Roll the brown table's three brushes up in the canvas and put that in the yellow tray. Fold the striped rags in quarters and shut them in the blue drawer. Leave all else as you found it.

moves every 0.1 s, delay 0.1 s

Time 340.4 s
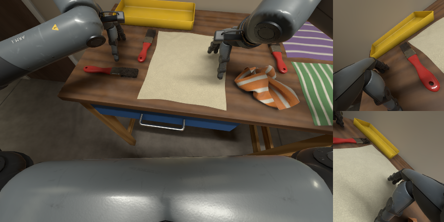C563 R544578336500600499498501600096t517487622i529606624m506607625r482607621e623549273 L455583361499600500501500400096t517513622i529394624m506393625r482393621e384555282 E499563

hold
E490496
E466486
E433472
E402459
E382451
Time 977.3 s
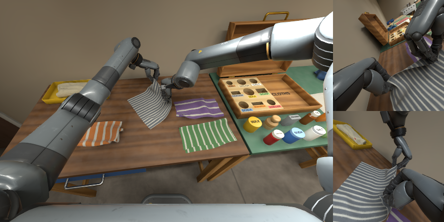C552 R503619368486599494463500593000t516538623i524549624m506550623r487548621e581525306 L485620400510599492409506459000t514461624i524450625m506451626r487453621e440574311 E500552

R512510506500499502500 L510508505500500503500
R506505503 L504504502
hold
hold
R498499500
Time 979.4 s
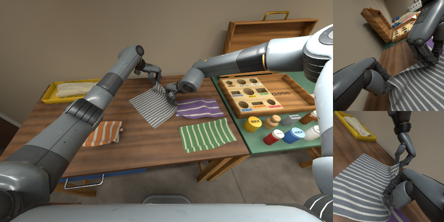C552 R505627368493600497453500588000t515538623i524549624m506550623r487548621e578527308 L485623400516599498414513451000t515461624i524451625m506451625r487453621e433582305 E500552

R485490490503497495500 L482490488502498494500
R486492491503497495500 L483493488502498494500
R486494490502498495500 L483496489503498495500
R485495490503498495500 L483498489503498495500
R484496490503498495500 L482500489503498494500
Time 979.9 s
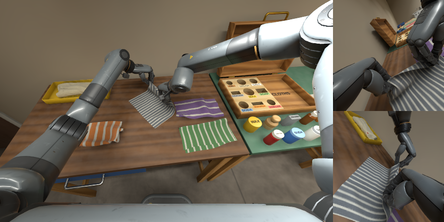C552 R498622364502600502449500586000t515538623i524550624m506550623r487548621e570521308 L476619394526597504417524449000t515461624i524451625m506451625r487453621e421591296 E500552

R484496489503498495500 L482500489503498494500
R484497490503498495500 L483500489504497495500
R485499490503498495500e480493500 L484500489504498495500
R487500491503498496500e481494500 L485502490503498495500
R488502492503498496500e483497500 L487504491502498495500
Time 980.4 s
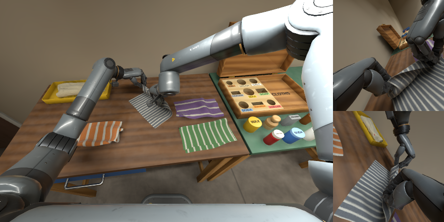C552 R490621359512599508446500584000t515538622i524550624m506550623r487548621e560517309 L467619389535593512423536448000t515461624i524451625m506451625r487453621e414598286 E500552

R489505493502498496500e484499500 L488508492502499495500
R490507493502499497500e484502501 L488511492503499496500
R490507493503499497500 L489512493503499496500
R491508493503499497500 L490512494503499496500
R492508495502499497500 L491511494502499496500
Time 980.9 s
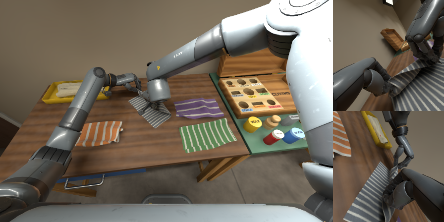C552 R484624355518598513443500582000t515538622i524550624m506550623r487548621e551518309 L461624384542589518427545448000t515462624i524451624m506451625r487453621e412603278 E500552

R493508495502499497500 L492511494502499497500
R494509495502499497500 L494511495502499498500
R494510496502500498500 L495511496502500498500
R495510497502500498500 L495511496501500497500
R495510497501500498500 L495510497501500498500
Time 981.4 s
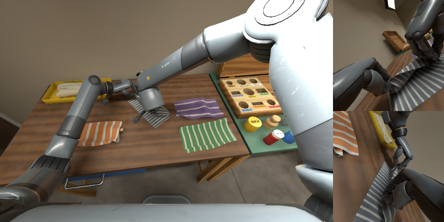C552 R481629353523596516442500582000t515538622i524550624m506550623r487548621e545521310 L457630382547586521430551449000t515462624i524451624m506451625r487453621e412606274 E500552

R497508498501500498500 L496508498501500498500
R498506498 L498506498
hold
hold
hold
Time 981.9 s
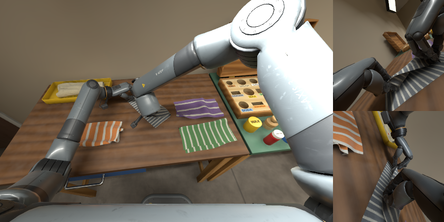C552 R480632352525595518442500582000t515538622i524550624m506550623r487548621e542523310 L456633381549584522432553450000t515462624i524451624m506451625r487453621e412607273 E500552

L500500500
R501501500498500502500t504522491i499487494m500497498r500503500 L500500500501500501500t505473488i499513494m500507496r500497500
R501504501495500507500t502504498i500504500m500510501r499514502 L500500500503499501500t503490495i500497500m500495499r499493500
R503505500493500510500t501482501i502520501m500524502r498525502 L500500500503498502500t502511499i501485501m500484500r498483501
R506504497492500511500t502474502i503527501m500527502r498525500 L501499500502497504500t502518500i502478500m500481500r498481500
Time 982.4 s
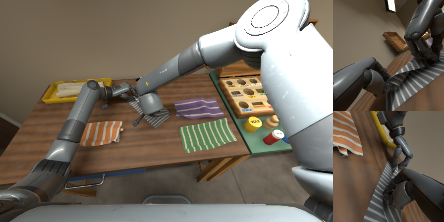C552 R480634352517598512442500582005t516537622i524556625m506561624r486561623e547525311 L456633381547585526431553450000t516461622i524446625m506445624r487445621e412608271 E500552

R508503494493500510500t501475501i502521500r499515499 L501499499501497505500t502521501i502480499m500486499
R508501491494500508500t500488500i501513499r499507498 L499500497500498507500t500511501i501489500m500490500r499492499
R507500491495500506500r499506499 L496500496498499508500t500503500r499494500
R507500491496500505500 L494499496496499508500
R508500492497501504500 L495500496495500508500
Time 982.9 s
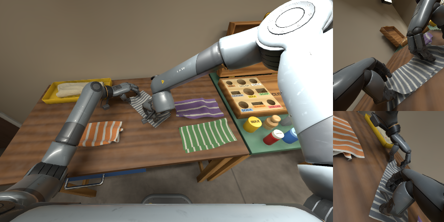C552 R483635347502600501442500582050t517513623i527579625m506580625r484580621e558525312 L454633380535590525427543447036t517479624i526427625m506428625r485428621e409607270 E500552

R507499491 L495500497495500507500
R507498491500502501500 L495500496495500507500
R506496492500503500500 L492500494494500508500
R505494494 L490499492493500509500
R503492496500502500500 L489499491493500509500
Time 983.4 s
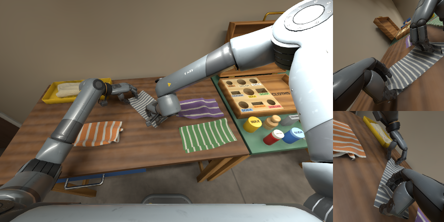C552 R487633343500600500445500584050t517513624i527580625m506580625r484580621e563524311 L450634376520597515422525443036t517479624i526427625m506428625r485427621e405604271 E500552

R503489498500503500500 L489496492494500508500
R504485499500503500500 L489493492495500508500
R504483499500504500500 L491491493496500506500
R505484500500505500500 L494489493497499504500
R507485501500507500500 L495488494497498503500
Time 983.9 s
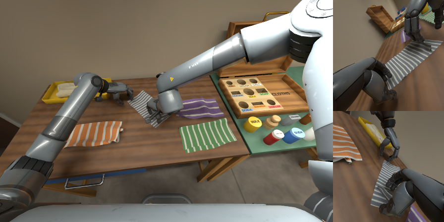C552 R489625342500600500451500587050t517513624i527580625m506580625r484580621e566519308 L444630372508599506420510441036t517479624i526427625m506428625r485427621e401600272 E500552

R508486502500508500500e503488494 L496488494498498502500
R509486502500508499500 L497486495498498502500
R511486503500508499500 L497486495498498502500
R512487504500509500500 L498485495498498502500
R513488505500509500500 L499484495498498502500
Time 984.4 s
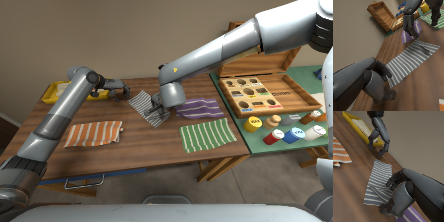C552 R495617344500600500468500595050t517513624i527580625m506580625r484580621e569513305 L442621369503600502423504437036t517479624i526427625m506428625r485427621e399597272 E500552

R514488506500508500500 L499482496499498502500
R515489506500508500500 L499482496499498502500
R514491506500508500500 L500483497498498502500
R511494505500506500500 L500487498
R507497504500503500500 L500492499
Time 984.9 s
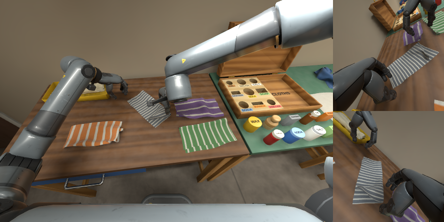C552 R501612347500600500480500598050t517513624i527580625m506580625r484580621e573510302 L442613367500600500424500435036t517479624i526427625m506428625r485427621e397594273 E500552

hold
hold
hold
B496500503
B483500509
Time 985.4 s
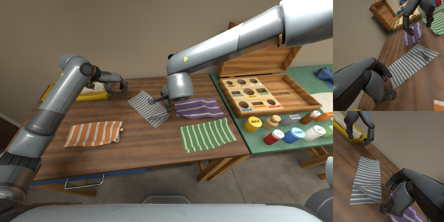C552 R502612347500600500481500598050t517513624i527580625m506580625r484581621e574510302 L442613367500600500424500435036t517479624i526427625m506428625r485427621e397594274 E500552

R500499498 B468499518
B456499526
L498495491 B451499528
B454499525
B464499520
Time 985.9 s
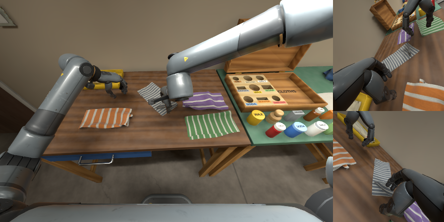C552 R502611348500600501481499598050t517513624i527580625m506580625r484581621e574510304 L442612368500600501424501435036t517479624i526427625m506428625r485427621e397594276 E500552

L503504506 B481500510
hold
R501503506
R501501503499500500500
hold
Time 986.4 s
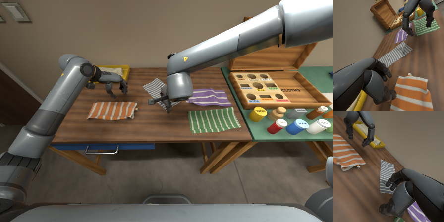C552 R502612347500600500481500598050t517513624i527580625m506580625r484581621e574510301 L442613366500600500424500435036t517479624i526427625m506428625r485427621e397594272 E500552

hold
hold
hold
hold
Le493492499
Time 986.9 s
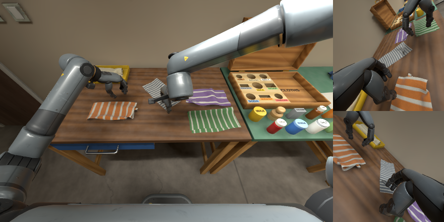C552 R502612347500600500481500598050t517513624i527580625m506580625r484581621e574510302 L442613367500600500424500435036t517479624i526427625m506428625r485427621e397594273 E500552

Le483480499
L500498500e478471499
Le479468499
Le481467499
Le484467499
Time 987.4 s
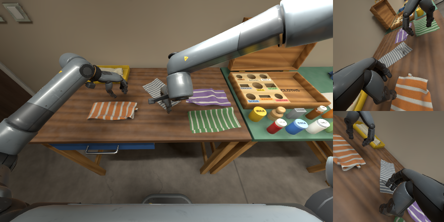C552 R502612347500600500481500598050t517513624i527580625m506580625r484581621e574510302 L442613367500600500424500435036t517479624i526427625m506428625r485427621e387579273 E500552

Le487467500
L501498500e490468502
R501500500500501500500t500498500i500503500m500503499r500502500 L499499499501500500500t500501500i500499500m500498500r500499500e491471499
R504499502500503500500t500494500i501506500m500506499r499506500 L491499496501498500500e491480492
R507498504500507500500t500495500m500506500 L483500493501495499500m500499500r500499500e491488486
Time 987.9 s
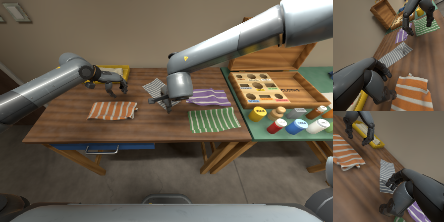C552 R503612348500600500484500599058t516510624i527584625m506584624r484584621e574509302 L439613366500600501426500433037t517480623i526426625m506426625r485426621e381563272 E500552

R510497506500510500500 L475500489502493498500
R512496507500512500500 L470500485502492498500
R514497507500514500500 L469501483502491499500
R514498508500514500500 L470502483502491499500
R514498508500514500500 L473502482502491498500
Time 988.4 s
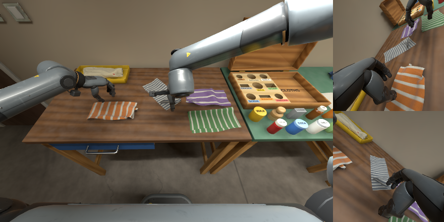C552 R510610351500600500506500600061t516508624i527586625m506586625r484586621e575509302 L425613359503600505436505423038t517480623i526426625m506426625r485426621e375554257 E500552

R515498509500513500500 L474502481502491498500
R515499509501513500500 L475502480501491499500
R515499508501514499500 L476502480501491499500
R514499508500514499500 L477502479502491498500
R514499509500513500500 L479503478503492498500
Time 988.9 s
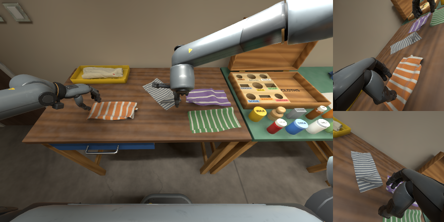C552 R518610356500600500532500595062t516508624i527586625m506586625r484586621e575510302 L412614348505599509451510413038t517480623i526426625m506426625r485426621e376531246 E500552

R515500510500513500500 L480504476505493498500e519452494
R516500510500513500500 L480504474506493498500e521457496
R515500509500513500500 L480505472506493498500e521463499
R514499509500513500500 L481507469506494498500e517474498
R514500510500514500500 L481508469507493498500e513483497
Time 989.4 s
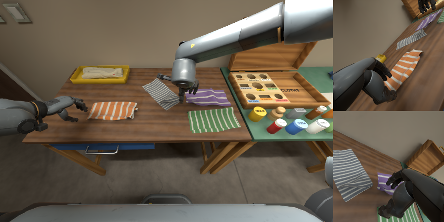C552 R526610361500600500554500584062t516508624i527586625m506586625r484586621e575512303 L400617333507598520464521409038t517480623i526426625m506426625r485426621e386509244 E500552

R515500510500514500500 L483508469507493498500
R516500510500513500500 L485510469506493498500
R516500511501513500500 L488511470506493497500
R516501510500513499500 L491511471506494497500
R515501510500514499500 L495512472506494498500
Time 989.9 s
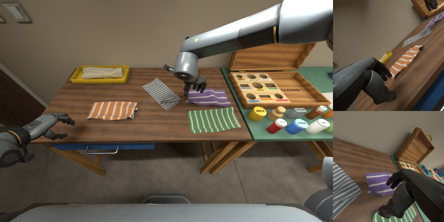C552 R535610367500600500574500567062t516508624i527586625m506586625r484586621e575514304 L393622317508594534477535409038t517480623i526426625m506426625r485426621e389505243 E500552

R516502511500514500500 L500514473509494498500
R516503511501513500500 L505516474511495498500
R516503511500513500500e496505504 L510518474512496498500
R517504511500513500500 L513521473513496498500
R517504512500514500500 L516523475513496498500
